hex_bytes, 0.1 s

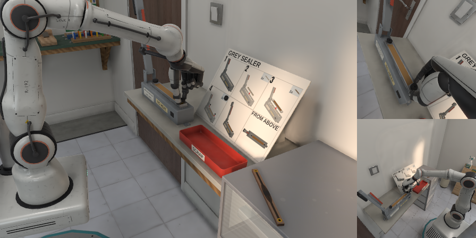R 11 487 1106, 0 100 1, 46 -1 89, 14, tips 22 41 177, 22 91 178, 9 61 105, -14 57 94, -30 55 85. Base. Camera 592, 0 47 88, 100 0 0

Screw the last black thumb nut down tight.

8008008008037FF81DFFF8008208017F7825801800800800800800800800800800800800800
